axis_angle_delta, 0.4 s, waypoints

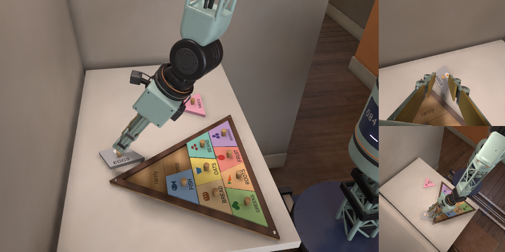R 865 -5 98, 52 -23 -82, -42 -91 -1, 44. Camera 787 665 698, -11 -75 -65, -99 14 0

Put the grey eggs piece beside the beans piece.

position: 2.5 -1.9 -1.5; rotation: -0.17 -0.04 -0.98 6.1
